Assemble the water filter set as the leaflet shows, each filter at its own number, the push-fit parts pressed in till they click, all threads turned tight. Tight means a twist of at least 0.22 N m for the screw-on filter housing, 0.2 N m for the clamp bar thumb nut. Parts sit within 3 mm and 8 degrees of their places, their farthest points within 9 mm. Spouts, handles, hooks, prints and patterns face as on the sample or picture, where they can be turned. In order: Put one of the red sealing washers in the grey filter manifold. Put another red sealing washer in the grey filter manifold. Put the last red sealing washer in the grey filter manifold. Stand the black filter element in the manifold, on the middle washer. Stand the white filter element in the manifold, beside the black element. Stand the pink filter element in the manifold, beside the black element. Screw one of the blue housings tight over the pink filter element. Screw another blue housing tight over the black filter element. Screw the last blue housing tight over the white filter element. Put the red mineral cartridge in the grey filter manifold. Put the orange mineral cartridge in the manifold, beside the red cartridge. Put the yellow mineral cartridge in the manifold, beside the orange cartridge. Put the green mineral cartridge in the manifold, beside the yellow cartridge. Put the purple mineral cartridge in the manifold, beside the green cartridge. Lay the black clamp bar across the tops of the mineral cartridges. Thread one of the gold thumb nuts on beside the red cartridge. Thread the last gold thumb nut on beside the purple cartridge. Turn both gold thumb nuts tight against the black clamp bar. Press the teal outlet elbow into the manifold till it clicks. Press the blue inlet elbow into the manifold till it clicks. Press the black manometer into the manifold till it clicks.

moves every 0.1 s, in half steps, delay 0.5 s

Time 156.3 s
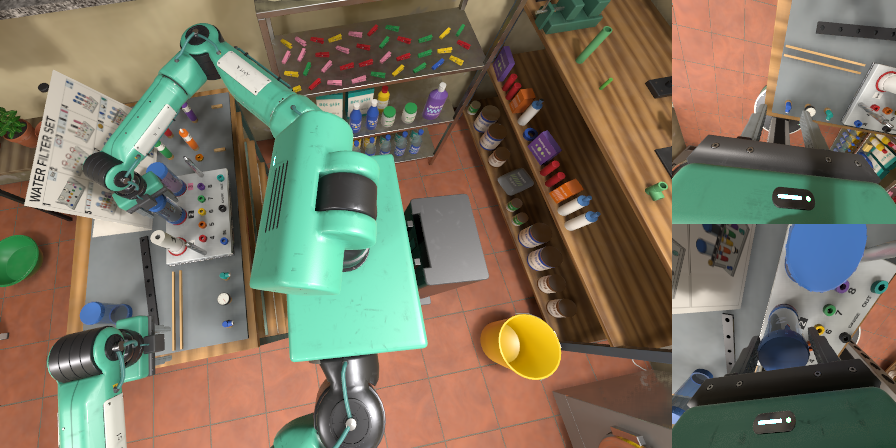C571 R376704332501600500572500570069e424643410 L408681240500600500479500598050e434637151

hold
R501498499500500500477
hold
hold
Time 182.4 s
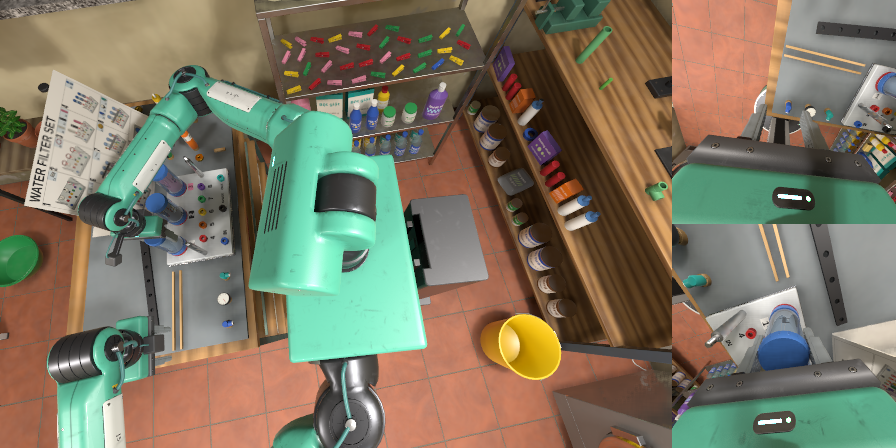C571 R380704308501600500400501500057e413657394 L408681240500600500479500598050e434636151

hold
hold
R503498500500500500500
hold
hold
hold
R503498500500500500512
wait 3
R500498500500488503500
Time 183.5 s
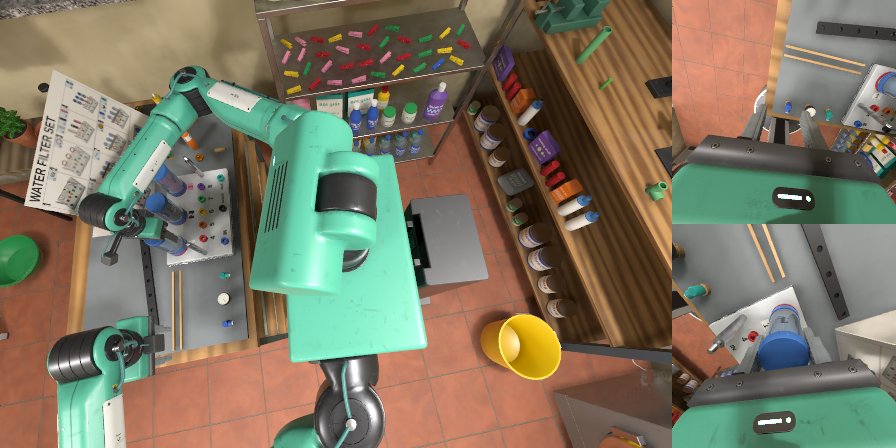C571 R380704308501600500400501505057e413658394 L408681240500600500479500598050e434636151

R501498501500448503500
R504498502501412501500
R504498502500394500500
R503498500500392500500
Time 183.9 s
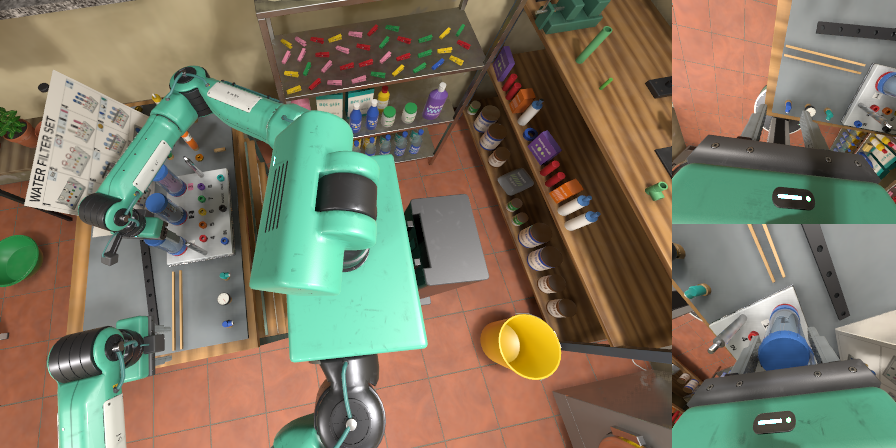C571 R381704308501600500400501505069e413658394 L408680240500600500479500598050e434636151

R501498501500390500500
R501498499499390501500
R501496499499392501500
R503496500500390500500
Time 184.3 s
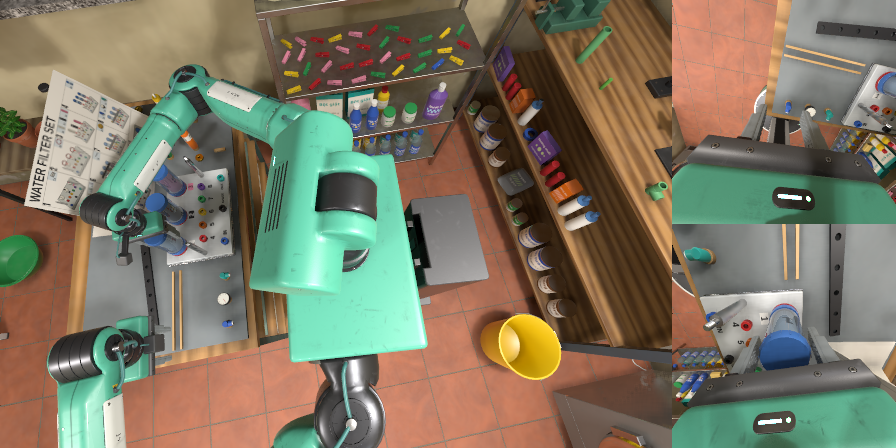C571 R381704308500600500413501451069e413657394 L408681240500600500479500598050e434636151

R503498500500392500500e497484500
R501498499500392500500
R500496500501390501500
R501498499500392500500
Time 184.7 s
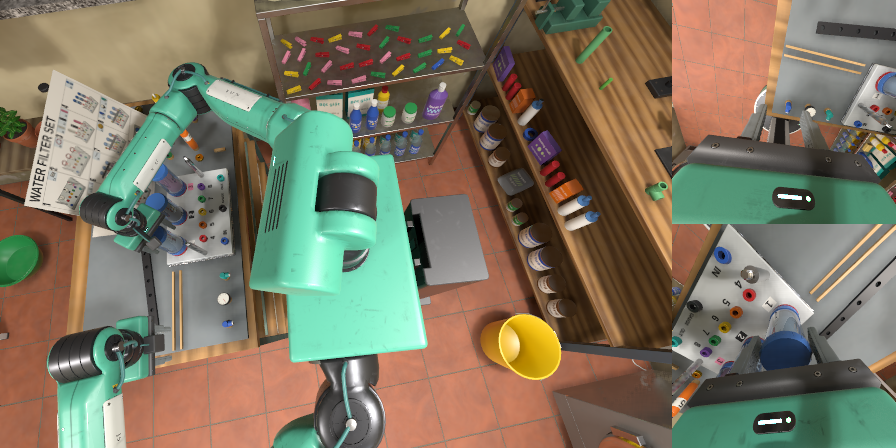C571 R380704308500600500476500403069e413655394 L408681240500600500479500598050e434636151

R503498500500392500500
R503498500499390501500
R503498500499390501500
R503498500500390500500
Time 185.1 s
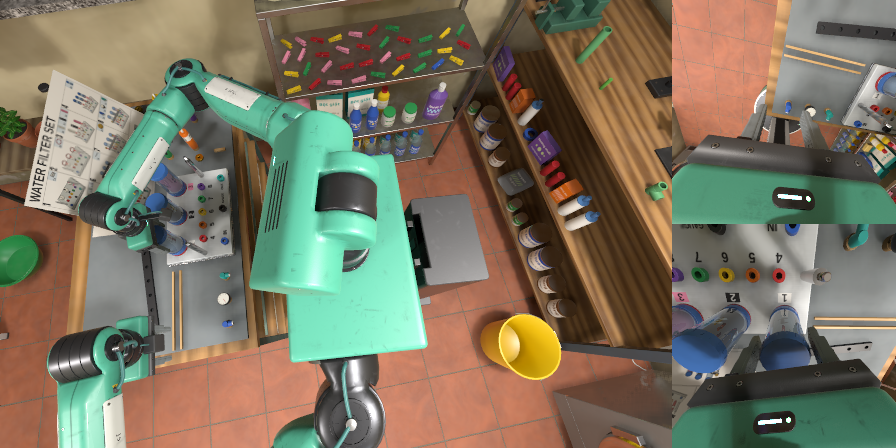C571 R380704308501600500545500411069e413653394 L408680240500600500479500598050e434636151

R501498501500392500500
R500498500500392500500
R503498500500392500500
R503498500500392500500
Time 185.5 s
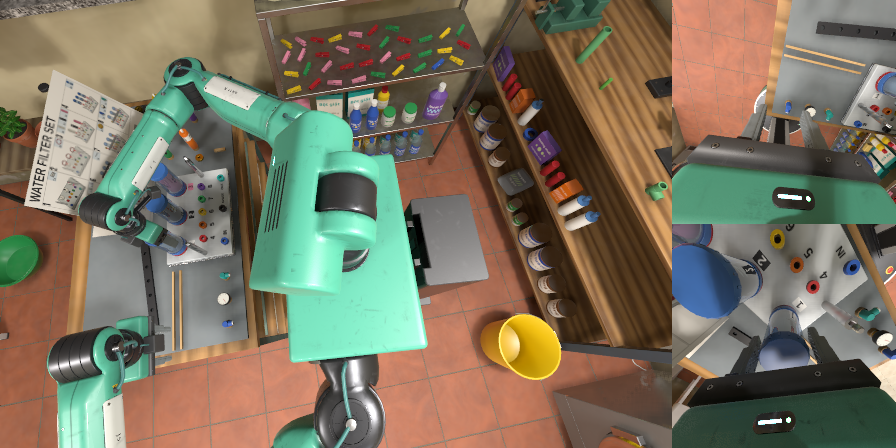C571 R380704308500600500598500482069e413652394 L408681240500600500479500598050e434636151

R503498500501392501500
R501498499501392501500e496490496
R501498499500390500500
R503498500500402500500
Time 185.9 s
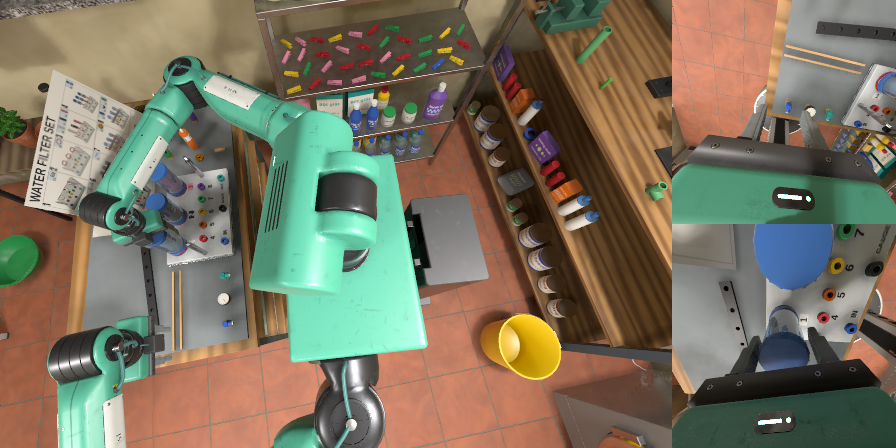C571 R380704308500600500580500559069e412651394 L408681240500600500479500598050e434636151

R503498500500440500500
R503498500
hold
R503498500500500500500
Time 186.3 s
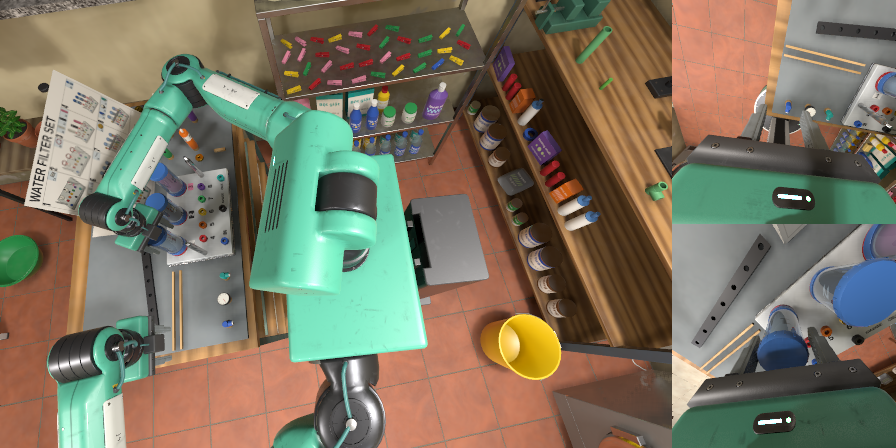C571 R380704308500600500512500599069e412649394 L408680240500600500479500598050e434636151

hold
hold
hold
hold
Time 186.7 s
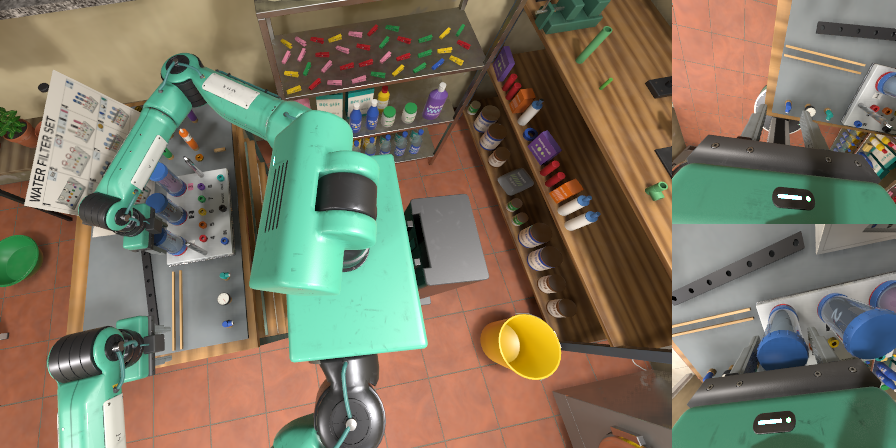C571 R380704308500600500485500599069e412649394 L408681240500600500479500598050e434636151

hold
R501500501
hold
hold
R503498500500500500478
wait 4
R503498503500528500500
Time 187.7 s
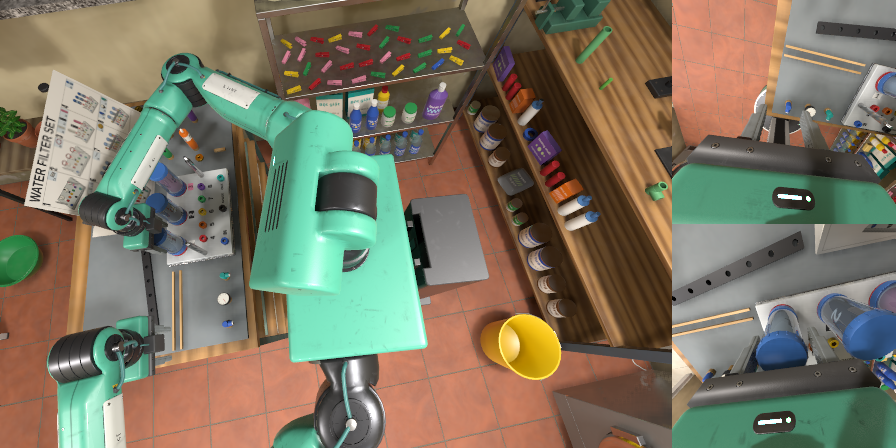C571 R380704308500600500485500599069e412649395 L408681240500600500479500598050e434636151

R503498503500574500500
R503498503500602500500
R503498503500610500500e499498499
R503498503500608500500
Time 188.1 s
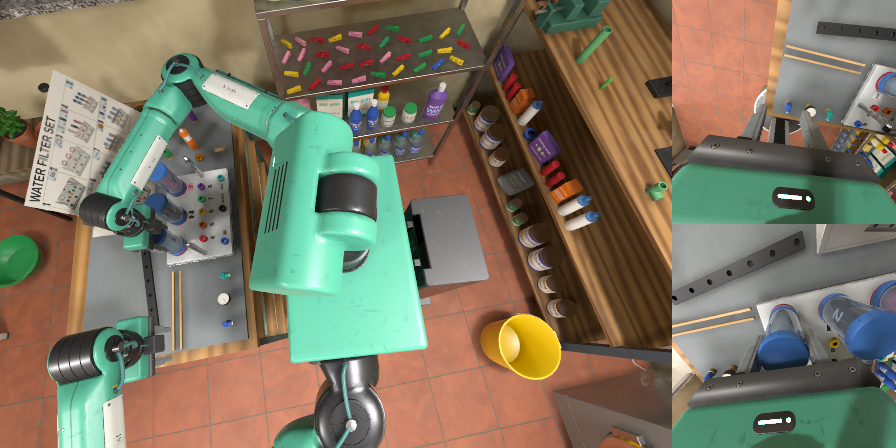C571 R380704308500600500485500599056e412649395 L408681239500600500479500598050e434636151

R503498503500610500500
R503498503500612500500
R503498503500612500500
R503498503500610500500
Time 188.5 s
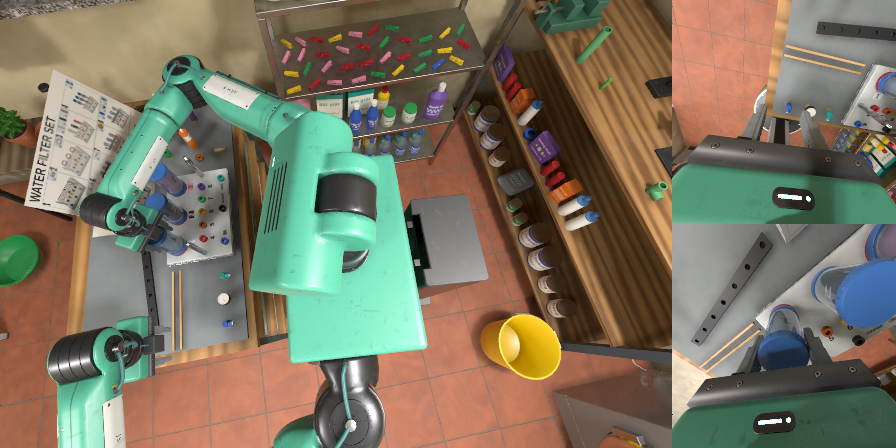C571 R380704308500600500539500592056e412650395 L408681239500600500479500598050e434636151

R504498504499610499500
R504498504499610499500e501504501
R504498504499612499500
R504498504499612499500
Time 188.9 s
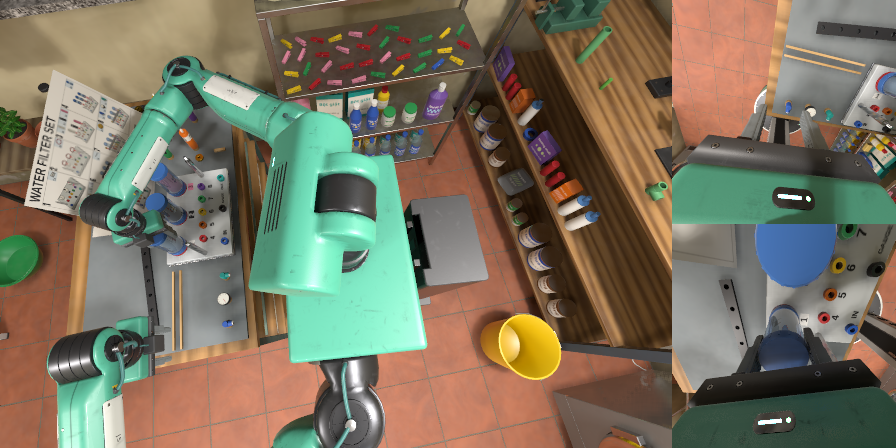C571 R380704308500600500597500524056e412651394 L408681239500600500479500598050e434636151

R504498504499610499500
R503498503499610499500
R504498502499612499500e500504500
R504498502499612501500
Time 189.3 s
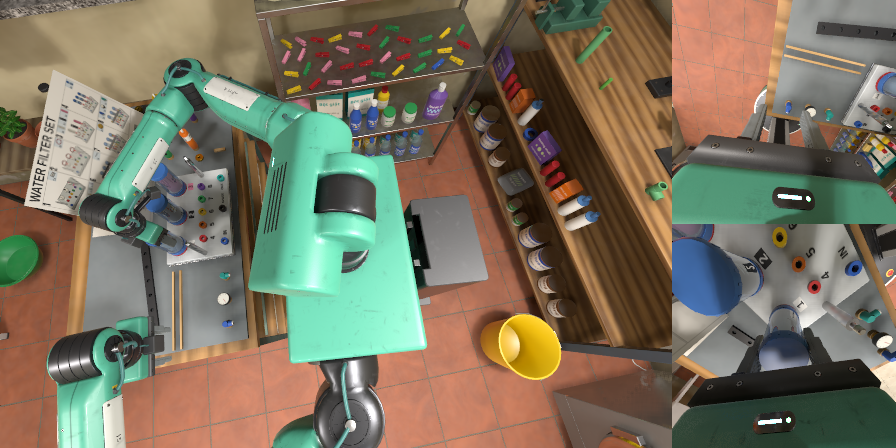C571 R380704308500600501584500446056e412652394 L408681239500600500479500598050e434636151

R504498502499610501500
R504498502499610501500
R504498502499610501500
R504498502499610501500e503506503
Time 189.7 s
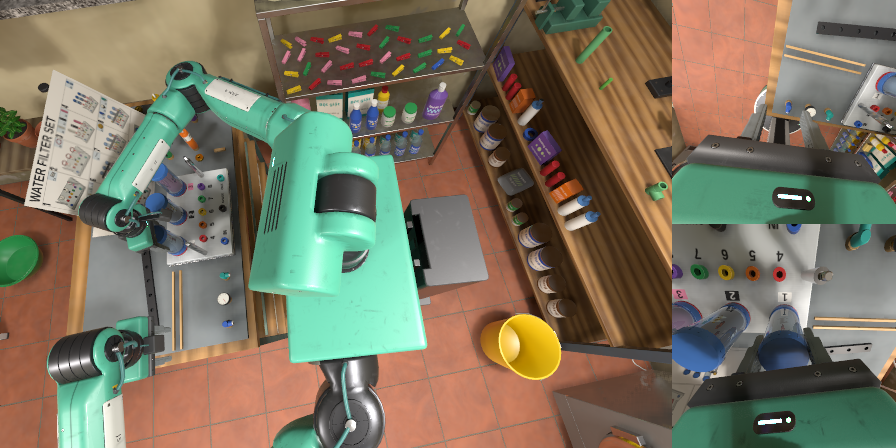C571 R380704308500600501517501402056e412654394 L408681240500600500479500598050e434636151

R504498502499612501500
R504498502499610501500
R504498502499612501500
R504498502499582501500
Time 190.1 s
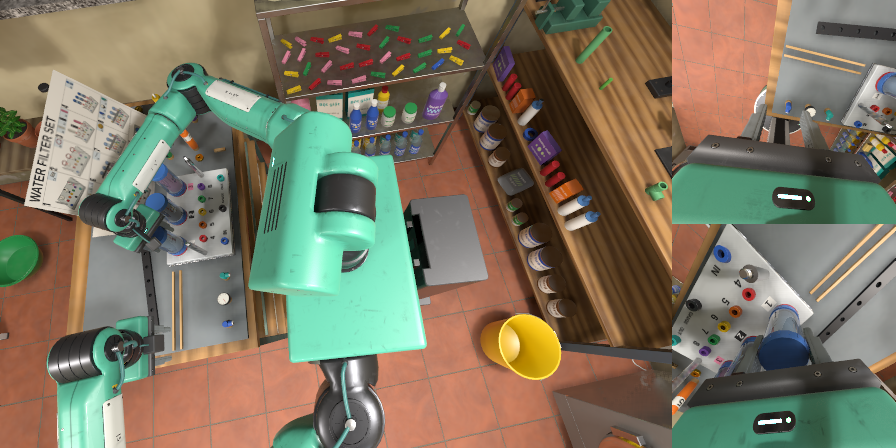C571 R380704308500600501449501414056e413655394 L408681240500600500479500598050e434636151

R503498503499536501500
R503498503499510501500
hold
R501498501500500500500
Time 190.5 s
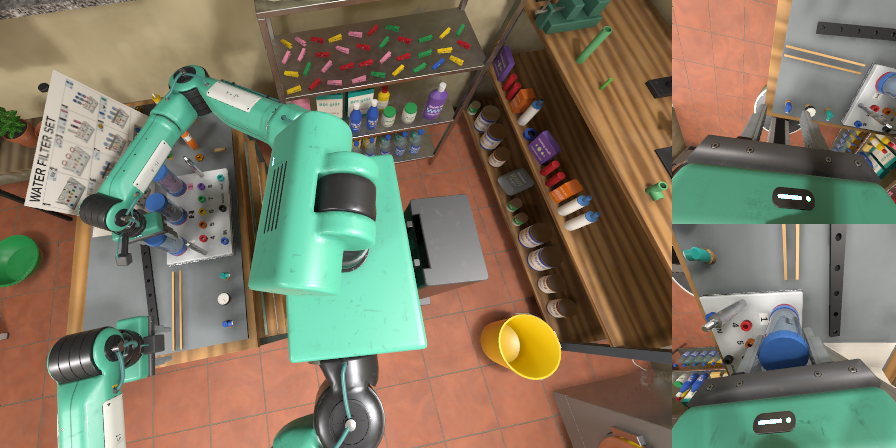C571 R380705308501600500402501479056e413657394 L408681240500600500479500598050e434636151

hold
hold
hold
hold
